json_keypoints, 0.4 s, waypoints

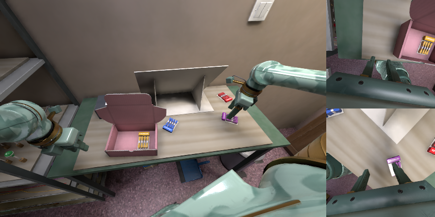R 340 -493 112, 9 14 -99, 58 -81 -6, 66. L 454 149 125, 9 -14 -99, -43 -90 9, 32. Base. Head -27 47. Camera 149 -36 542, 61 -31 -73, -45 -89 0
{"right": {"points": [329.4, -509.0, 230.7, 315.5, -457.8, 114.8, 365.2, -527.5, 109.8]}, "left": {"points": [443.6, 166.0, 243.4, 443.0, 125.9, 127.3, 465.5, 172.7, 122.7]}, "base": [0.0, 0.0, 0.000], "head": [-0.468, 0.825]}

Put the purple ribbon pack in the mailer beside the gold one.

{"right": {"points": [314.6, -571.3, 211.1, 313.8, -517.4, 95.6, 368.2, -583.7, 96.2]}, "left": {"points": [443.8, 165.8, 243.6, 443.2, 125.7, 127.5, 465.6, 172.5, 122.9]}, "base": [0.2, -0.1, 0.000], "head": [-0.466, 0.824]}
